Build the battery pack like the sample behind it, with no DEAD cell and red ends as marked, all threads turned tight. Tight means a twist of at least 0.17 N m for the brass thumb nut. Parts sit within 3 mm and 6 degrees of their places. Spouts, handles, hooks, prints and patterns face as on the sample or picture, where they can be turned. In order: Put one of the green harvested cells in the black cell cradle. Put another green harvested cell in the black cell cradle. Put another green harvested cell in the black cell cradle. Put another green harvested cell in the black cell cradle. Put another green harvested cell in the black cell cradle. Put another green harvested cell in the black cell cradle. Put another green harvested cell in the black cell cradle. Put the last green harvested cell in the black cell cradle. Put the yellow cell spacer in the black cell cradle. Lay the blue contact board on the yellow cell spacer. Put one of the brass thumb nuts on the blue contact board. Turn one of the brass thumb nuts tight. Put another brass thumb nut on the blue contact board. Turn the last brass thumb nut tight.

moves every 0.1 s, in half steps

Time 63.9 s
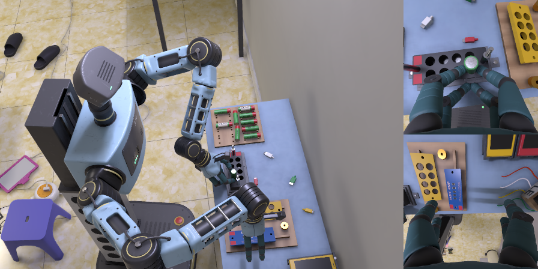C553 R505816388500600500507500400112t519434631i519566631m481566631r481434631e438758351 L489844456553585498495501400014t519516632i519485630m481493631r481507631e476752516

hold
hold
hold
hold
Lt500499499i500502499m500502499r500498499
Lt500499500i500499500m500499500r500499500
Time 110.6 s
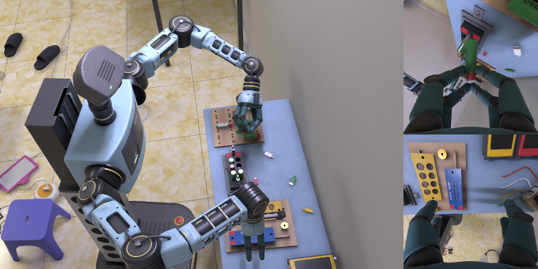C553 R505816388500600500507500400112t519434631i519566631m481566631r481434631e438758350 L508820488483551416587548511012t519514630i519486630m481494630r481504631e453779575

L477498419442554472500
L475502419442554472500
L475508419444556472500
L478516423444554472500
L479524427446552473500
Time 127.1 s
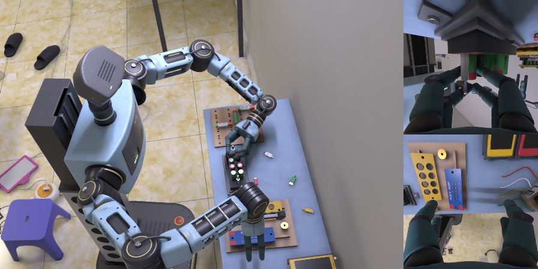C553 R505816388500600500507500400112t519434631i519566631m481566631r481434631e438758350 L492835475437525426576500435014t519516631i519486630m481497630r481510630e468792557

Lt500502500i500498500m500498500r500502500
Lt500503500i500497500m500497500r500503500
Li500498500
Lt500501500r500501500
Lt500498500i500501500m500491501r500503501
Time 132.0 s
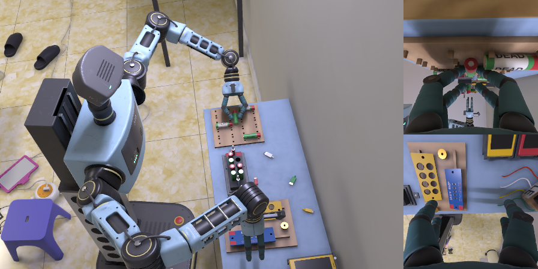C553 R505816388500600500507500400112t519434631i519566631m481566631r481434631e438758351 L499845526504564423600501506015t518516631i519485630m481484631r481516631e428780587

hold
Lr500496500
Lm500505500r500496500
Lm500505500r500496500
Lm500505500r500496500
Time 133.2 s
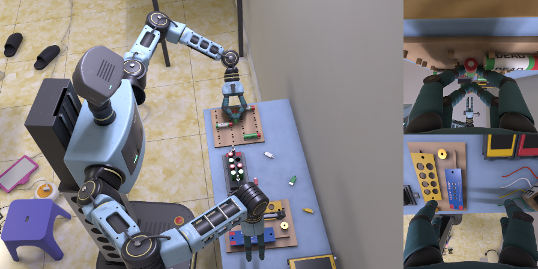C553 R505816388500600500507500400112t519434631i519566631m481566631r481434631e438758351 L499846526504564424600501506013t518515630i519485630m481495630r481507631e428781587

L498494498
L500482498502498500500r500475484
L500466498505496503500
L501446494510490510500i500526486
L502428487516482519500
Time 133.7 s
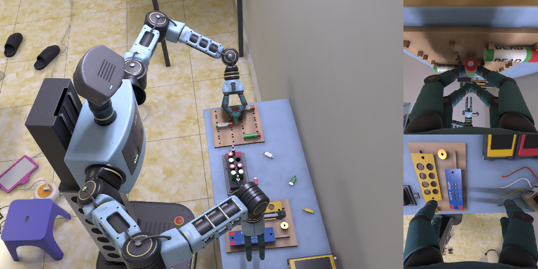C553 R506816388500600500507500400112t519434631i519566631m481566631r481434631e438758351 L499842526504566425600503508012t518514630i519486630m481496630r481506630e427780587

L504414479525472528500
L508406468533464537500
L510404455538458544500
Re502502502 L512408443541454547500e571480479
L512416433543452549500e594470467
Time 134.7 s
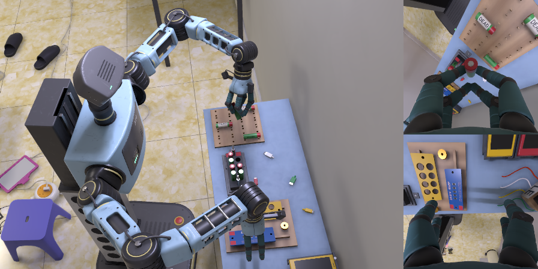C553 R505816388500600500507500400112t519434631i519566631m481566631r481434631e438758351 L503814504486593466566534567012t518514630i519486630m481496630r481506630e454770574

L507496393543452549500
L505512393543452549500
L504532400543452549500
L502552408543452549500
L502570422543452547500
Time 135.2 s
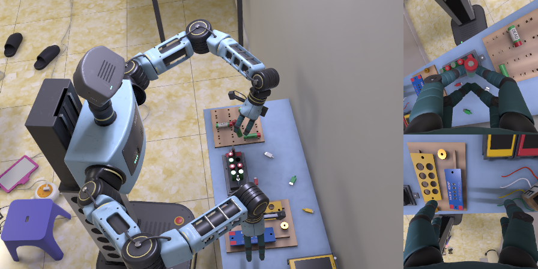C553 R505816388500600500507500400112t519434631i519566631m481566631r481434631e438758350 L504816484462591485529527592012t518514630i519486630m481496630r481506630e473766549

L499586437543452547500
L498592456540456543500
L497590472535462538500
L497578484528470530500
L497558492518478521500
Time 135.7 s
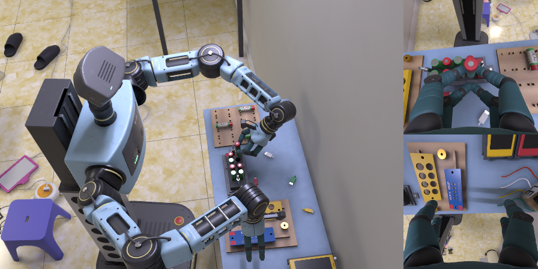C553 R506816388500600500507500400112t519434631i519566631m481566631r481434631e438758350 L504833476439579494497505600012t518514630i519486630m481496630r481506630e480775529

L496536499510486512500
L496518501
hold
hold
hold
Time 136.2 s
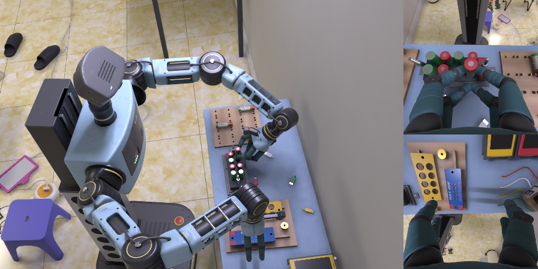C553 R505816388500600500507500400112t519434631i519566631m481566631r481434631e438758350 L503837475435576494491500600012t518514630i519486630m481496630r481506630e480779526

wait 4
L498500502
hold
hold
hold
L496500503t501486494i499524487m500523485r500477486
L497502505t501489496i499520491m500519489r500481490
L495504507t501491497i499517493m500516491r500484492
L495508507t500492498i499514494m500514493r500486493
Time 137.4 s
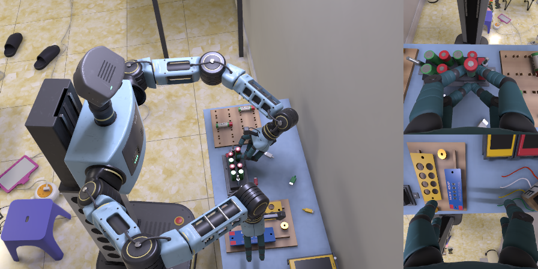C553 R505816388500600500507500400112t519434631i519566631m481566631r481434631e438758350 L503838475436576494491500600012t519515630i519486630m481496630r481506630e480779526

L495510505498500498500t500493498i499513495m500513494r500488494
L497512505i499511495m500512494r500489494
L496512503t500494498i499510496m500511495r500490495
L498514502
L498514502m500510495r500491495
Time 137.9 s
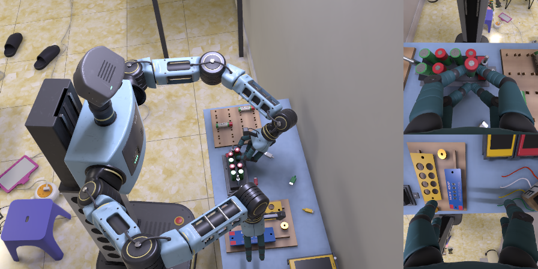C553 R505816388500600500507500400112t519434631i519566631m481566631r481434631e438758350 L503840476436576493491501600013t519515631i519486630m481495631r481507630e480780527

L498514500i500509497r500491496
L498514500t500495498
L496514501501500496500m500509496
L496512503501500492500
L496510503502500487500r500491496
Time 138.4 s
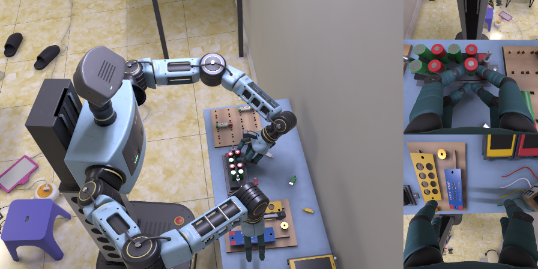C553 R505816388500600500507500400112t519434631i519566631m481566631r481434631e438758350 L503843476437577494491501600014t519515631i519486630m481495631r481507631e480781527

L498506502501500486500
L498504500500500488500
L498500500501500492500
hold
hold
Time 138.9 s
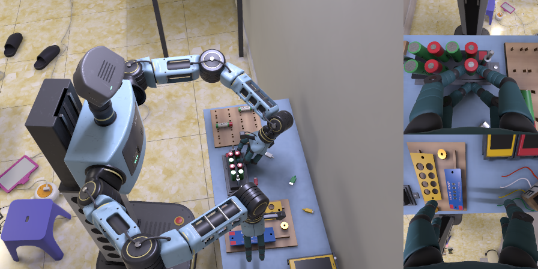C553 R505816388500600500507500400112t519434631i519566631m481566631r481434631e438758350 L503844476443582494491501600014t519515631i519486630m481495631r481507631e480779529

hold
hold
Lt500497499i500504498m500504498r500496498
Lt500499500i500499500m500499500r500499500
Lt500502500i500498500m500498500r500502500
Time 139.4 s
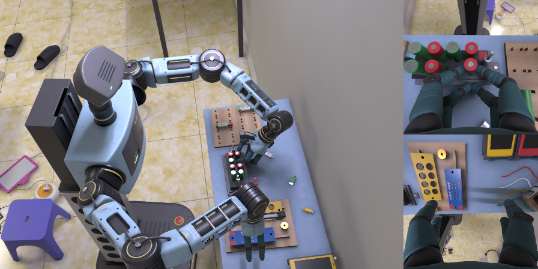C553 R505816388500600500507500400112t519434631i519566631m481566631r481434631e438758350 L503844476443582494491501600015t519516631i519484630m481494631r481508631e480779529

Lt500503500i500498500m500497500r500503500
hold
Lm500499500
Lt500499500i500501500m500491500r500506500
Lm500492500
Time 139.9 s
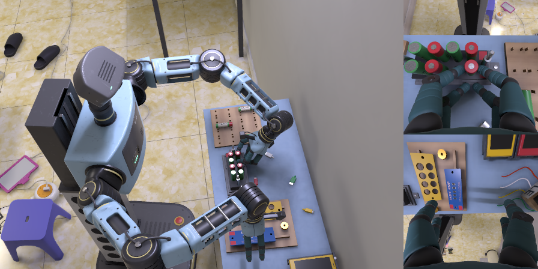C553 R505816388500600500507500400112t519434631i519566631m481566631r481434631e438758350 L503844476443582494491501600019t519518631i519483630m481491631r481511631e480779529

Lt500498500
L498500502m500496500r500503500
hold
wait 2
L498494502
L498488502
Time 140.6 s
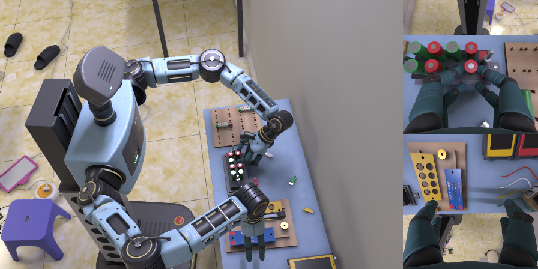C553 R505816388500600500507500400112t519434631i519566631m481566631r481434631e438758350 L503844476443582494491501600017t519517631i519484631m481484631r481516631e480779529

L498476500498508498500
L498466498496516499500t500499501i500501501
L497458496491530497500
L497454494487544496500
L499454494481560495500i500501500
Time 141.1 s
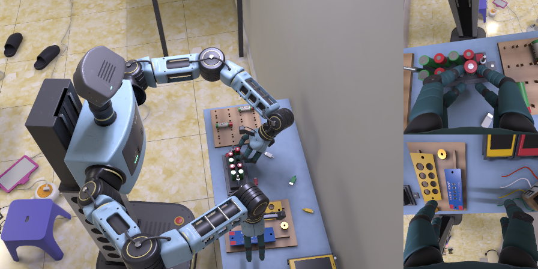C553 R505816388500600500507500400112t519434631i519566631m481566631r481434631e438758350 L503837475444583500508506600017t519516632i519483632m481484631r481516631e480777528

L497456496479570494500i500501499
L498458500476576492500t499499499
L499460504476578492500
L498464511476580492500e499472494
L499468516476580492500i500501499
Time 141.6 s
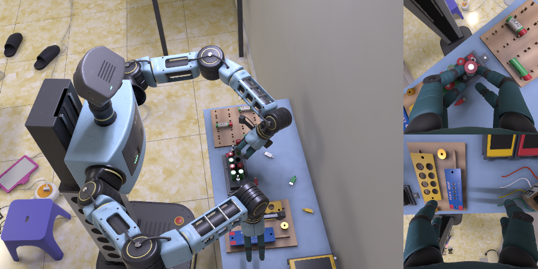C553 R505816388500600500507500400112t519434631i519566631m481566631r481434631e438758350 L504830476451586513556519581016t518516631i519483631m481484631r481516631e480772526

L500476522477580494500
L499480527477580494500t501500499
L499488529477580494500
L499492531474580492500
L498496533474580492500
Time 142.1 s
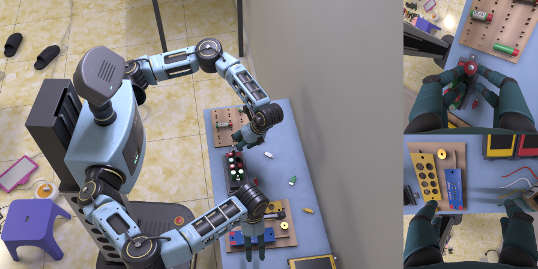C553 R505816388500600500507500400112t519434631i519566631m481566631r481434631e438758350 L504827481465591521589525537017t519516630i519484630m481484631r481516631e479768531

L498500535476580492500m500501500r500499500
L497504537476580492500t500497499i500505498m500506498r500494498
L497506537476580492500t500495498i500509497m500510496r500490496
L497510537476580492500r500491497
L495512540476580492500t500495499m500506498
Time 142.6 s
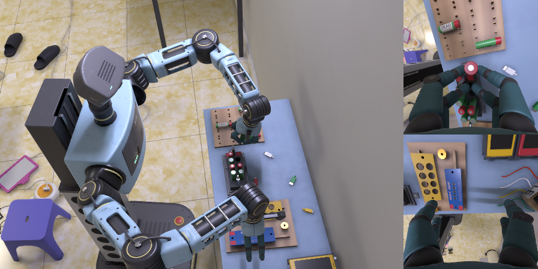C553 R505816388500600500507500400112t519434631i519566631m481566631r481434631e438758350 L504828487480596521597522488014t519516630i519485630m481491628r481509628e476768542

L495514540476580492500i500507498r500498500
L495516542477580494500t500496499i500506498m500500501
L495518542477580494500t500497499i500504499m500498501r500502501
L497522541477580494500t500499499i500503499m500497501r500504501e462512570
L497524539477580494500t500499500i500502500m500496502r500505502e461510564
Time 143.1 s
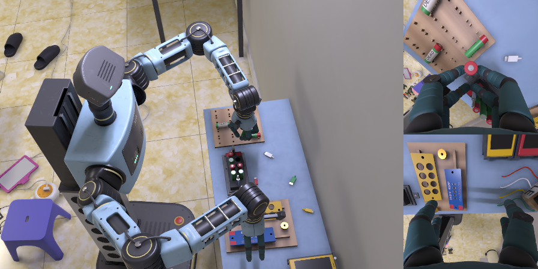C553 R505816388500600500507500400112t519434631i519566631m481566631r481434631e438758350 L504832495495599510573511433015t519516630i519485630m481491629r481509629e471770555

L499526539479580494500t499500500i500501500m500496501e462512558
L499530537483580495500m500496501r500503501
L498532535485580497500i500501500r500502501
L499530531491576497500i500501500r500502501
L498528525496568499500t501499500r500501500
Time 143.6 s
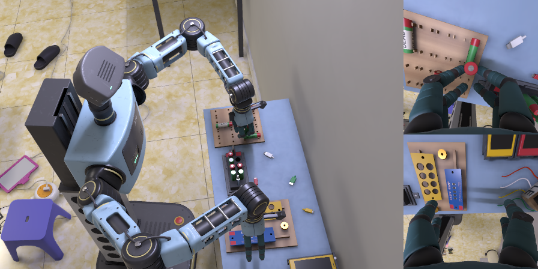C553 R505816388500600500507500400112t519434631i519566631m481566631r481434631e438758350 L505838502500600501529501404016t518516630i519484631m481487630r481513631e464773565

L499522516498554500500i500502499
L498516511500538500500m500501500r500499499
L499510506500522500500
hold
hold
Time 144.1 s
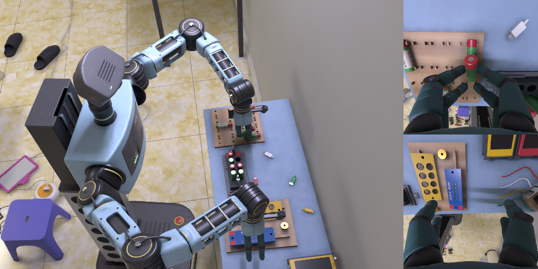C553 R505816388500600500507500400112t519434631i519566631m481566631r481434631e438758350 L505841504500600500508500400016t519517631i519484630m481487630r481513630e463775567

Lr500500501
Li500501500
hold
Lm500499500r500501500
hold
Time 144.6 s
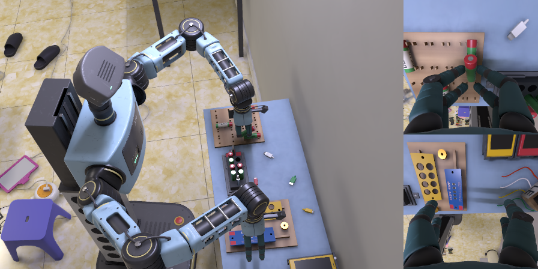C553 R505816388500600500507500400112t519434631i519566631m481566631r481434631e438758350 L505841504500600500508500400016t519516631i519484631m481487630r481513630e462775567

Lm500499501
Li500501500
hold
Lr500501500
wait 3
L498498498
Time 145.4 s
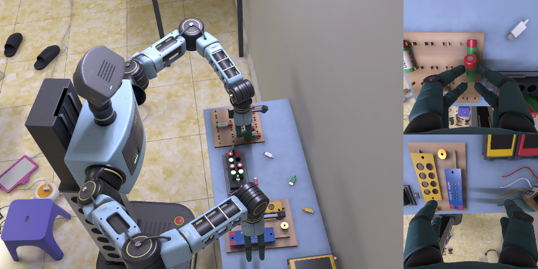C553 R505816388500600500507500400112t519434631i519566631m481566631r481434631e438758350 L505841504500600500508500400016t519516631i519484631m481486631r481515630e463775567

Lm500499500
hold
hold
L498512498
L496524499498502500500
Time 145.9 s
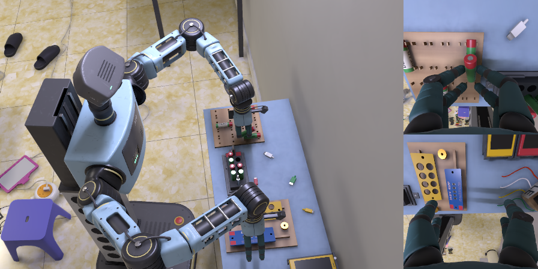C553 R505816388500600500507500400112t519434631i519566631m481566631r481434631e438758350 L505842503500600500508500400016t519516631i519484631m481485631r481515630e463775566

L496536499
L496540499
L496536499
L498528498t500501500i500499500m500498500r500502500
L498516500500500500500
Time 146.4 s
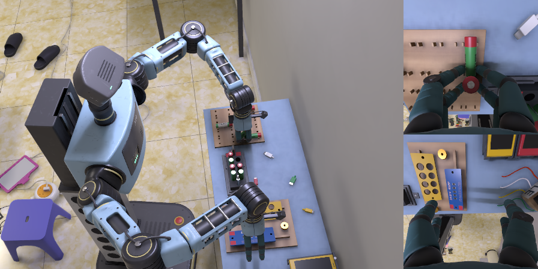C553 R505816388500600500507500400112t519434631i519566631m481566631r481434631e438758350 L504848503500600500507500400017t519516631i519484631m481484631r481516631e463777566

Lt500501501r500501501
hold
hold
hold
Lt499500500r500501500
Lt499495500i500499500m500504500r500495500
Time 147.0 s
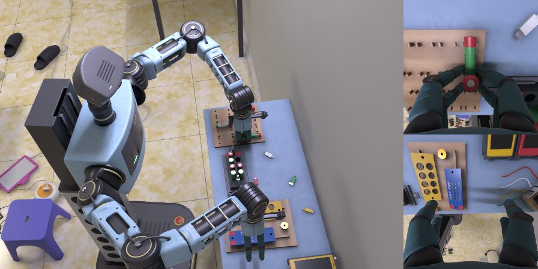C553 R505816388500600500507500400112t519434631i519566631m481566631r481434631e438758351 L504848503500600500507500400017t519516631i519483631m481484631r481516631e463778566

Lt500495500
hold
Lt500498499i500504499m500503499r500497499
Lt500496497i500512496m500509496r500491496
Lt500493496i500517494m500514494r500486494
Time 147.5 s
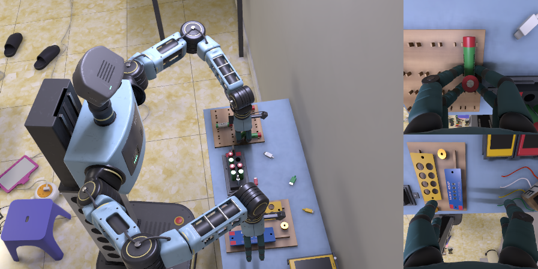C553 R505816388500600500507500400112t519434631i519566631m481566631r481434631e438758350 L504848503500600499507499400015t519513631i519482631m481485631r481514631e463778566

Lt500492497m500515494r500485494
Lt500492497m500513495
Li500514495
L502502502
L508500501
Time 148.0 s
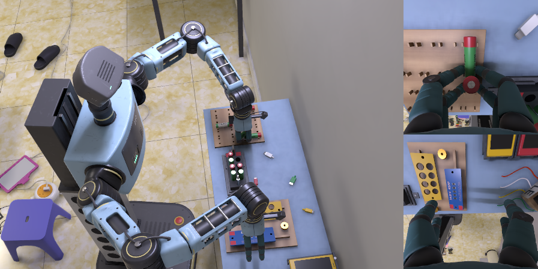C553 R505816388500600500507500400112t519434631i519566631m481566631r481434631e438758350 L505849503500600500507500400013t519513630i519484630m481486630r481513631e463778566

L514500501
L517500503
L513500502
hold
hold
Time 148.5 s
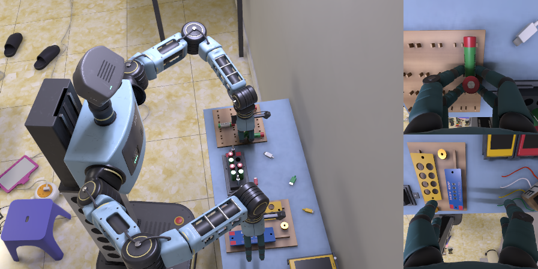C553 R505816388500600500507500400112t519434631i519566631m481566631r481434631e438758350 L507849503500600500507500400013t519513630i519484630m481486630r481513631e464778565

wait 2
Lt500496499i500507498m500507498r500493498
Lt500499500i500500499m500501500r500501500
Lt500502500i500498500m500498500r500502500
L496500501i500499500
L492500499
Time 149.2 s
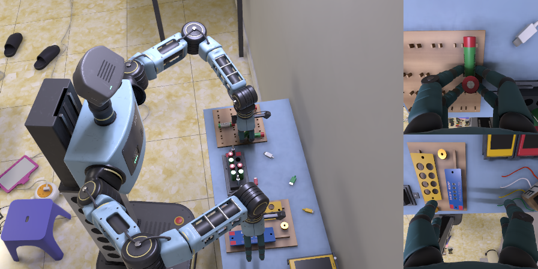C553 R505816388500600500507500400112t519434631i519566631m481566631r481434631e438758350 L507849503500600500507500400017t519515631i519482631m481485631r481515631e464778565

L486502501
L482502499
L484504501m500501500
L486504501t500499500
hold
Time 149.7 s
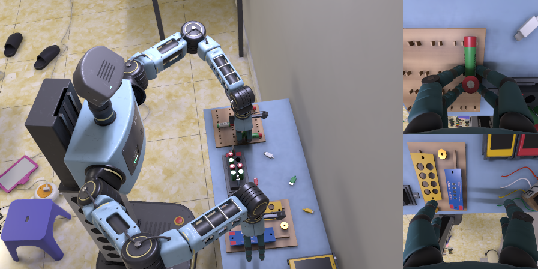C553 R505816388500600500507500400112t519434631i519566631m481566631r481434631e438758350 L505849503500600500507500400017t519516631i519482630m481484631r481515631e463778566

Lr500499500
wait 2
L496502501t500501500i500498500m500499500r500502500
L496498501t500502500m500498500
L494490501i500497500
L490478500t500502500r500502500
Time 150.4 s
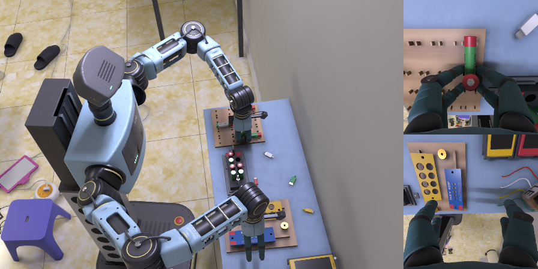C553 R505816388500600500507500400112t519434631i519566631m481566631r481434631e438758350 L504849503500600500507500400018t519516630i519482630m481484630r481516631e463778566

L488466500r500501500
L486460499i500499500r500501500
L488462500t500501500i500502500m500499500r500501500
L489468498
Lr500501500
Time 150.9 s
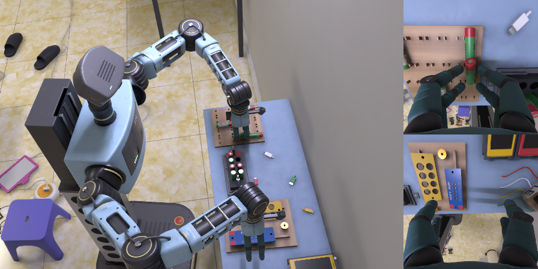C553 R505816388500600500507500400112t519434631i519566631m481566631r481434631e438758350 L502842503500600500507500400022t519518631i519480630m481482631r481518631e462776567

hold
hold
L498498500
Li500499501
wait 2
L498500500499500506500
L498500500499500514500t500501501
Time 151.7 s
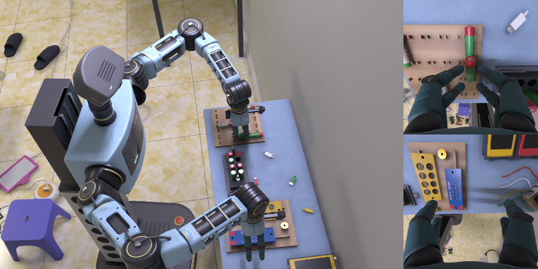C553 R505816388500600500507500400112t519434631i519566631m481566631r481434631e438758350 L502841503499600500507500400022t519518631i519480631m481482631r481518631e462775567

L500500502498500525500
Re502500502 L500500502498498533500e524498473
L500500500497498539500
L500500500498498543500
L502502500496498545500
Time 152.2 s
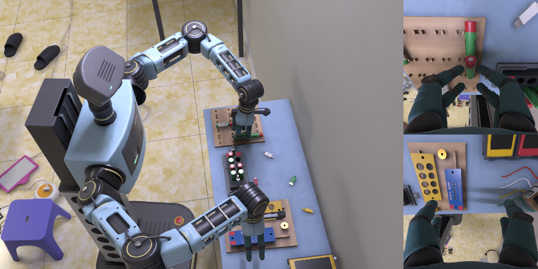C553 R505816388500600500507500400112t519434631i519566631m481566631r481434631e438758350 L502841503481598498508500400023t519519632i519480631m481482631r481518631e466776563

L502502500496498543500
L502504500497500537500
L500508500497500529500
L500510500
L498510500
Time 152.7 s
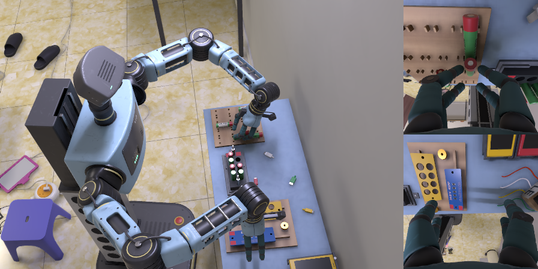C553 R506816388500600500507500400112t519434631i519566631m481566631r481434631e438758350 L502842503456590496509500400023t519519632i519480631m481482631r481518631e471779556

hold
hold
hold
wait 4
Lt500494500i500506500m500504501r500496501
hold
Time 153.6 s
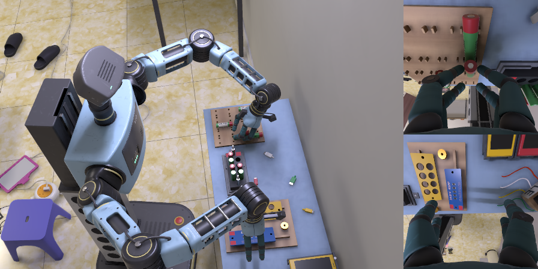C553 R505816388500600500507500400112t519434631i519566631m481566631r481434631e438758350 L502843503454589496509500400018t519517632i519482631m481483631r481517631e471779556

L498500500t500494499m500504500r500496500
Lt500499500i500501500m500505500r500494500
Lt500499499i500501499m500506499r500494499
Lm500505500r500495500
Lm500505500r500495500
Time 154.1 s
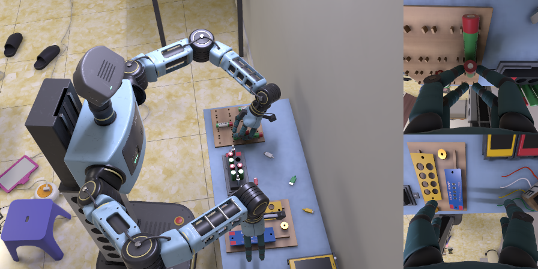C553 R505816388500600500507500400112t519434631i519566631m481566631r481434631e438758350 L502843503454589496509500400016t519515631i519483631m481490631r481510631e471779556

Lm500504500r500495500
Lm500505500r500495500
Li500502499m500501499r500499499
Lt500492497i500513495m500511495r500490495
Lt500485493i500523489m500520488r500480488
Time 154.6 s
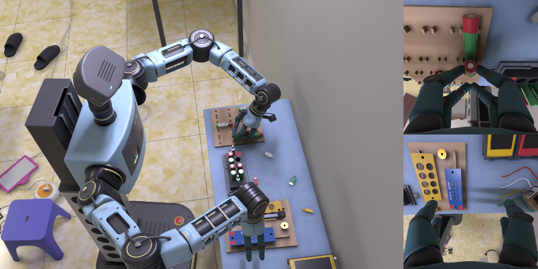C553 R505816388500600500507500400112t519434631i519566631m481566631r481434631e438758350 L502843503454589496509500400014t519514631i519484631m481494630r481506630e471779556

Lt500481491i500529485m500526484r500474484
hold
Lm500524485
hold
L498496500
L498490500
L498480500502498500500
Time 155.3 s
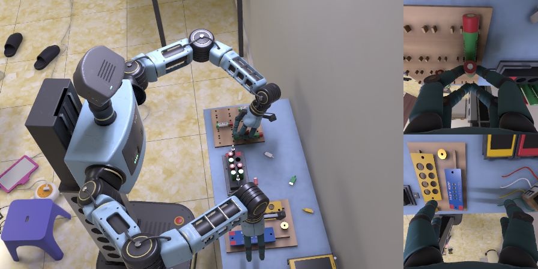C553 R505816388500600500507500400112t519434631i519566631m481566631r481434631e438758350 L502842503454589496509500400012t519513630i519485630m481495630r481505630e471779556

L498468498504492501500
L499458496511482502500
L499452492519472503500
L500450488529458503500
L501450482537446503500
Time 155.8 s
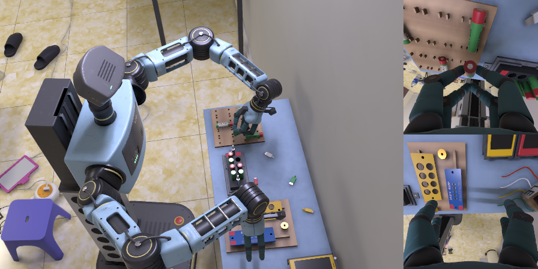C553 R505816388500600500507500400112t519434631i519566631m481566631r481434631e438758350 L502835502454589497522508403012t519513630i519485630m481495630r481505630e471776555

L500454480543436504500
L502456475545432504500
L501460473547430504500
L502462469547430504500e518470454
L502464467547430504500
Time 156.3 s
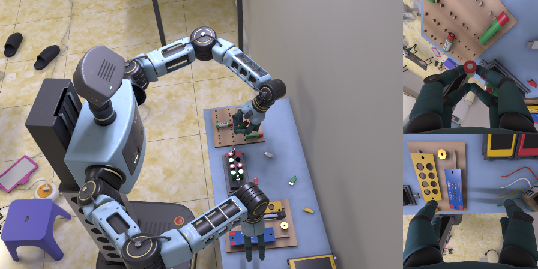C553 R505816388500600500507500400112t519434631i519566631m481566631r481434631e438758350 L503827497451587503559535428012t519513630i519485630m481495630r481505630e474771549

L502466465547430504500
L502470465547430504500
L501472463547428504500
L501476463547428504500
L501480461547428504500
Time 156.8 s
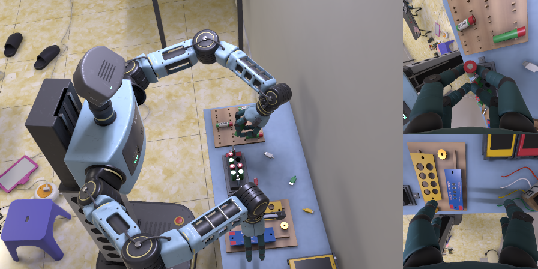C553 R505816388500600500507500400112t519434631i519566631m481566631r481434631e438758350 L503821490447585506582553477012t519513630i519485630m481495630r481505630e477767540

L501486461547430504500
L501490459547430504500
L499494462547430504500
L499498462545428504500
L499506464545428504500
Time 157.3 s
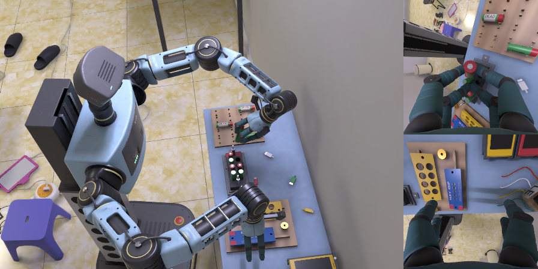C553 R505816388500600500507500400112t519434631i519566631m481566631r481434631e438758350 L504819482441581506576553538012t519513630i519485630m481495630r481505630e479766530

L498512466545428504500
L497520470547430504500
L497526472547430504500
L496532478547430504500
L497536484547428504500
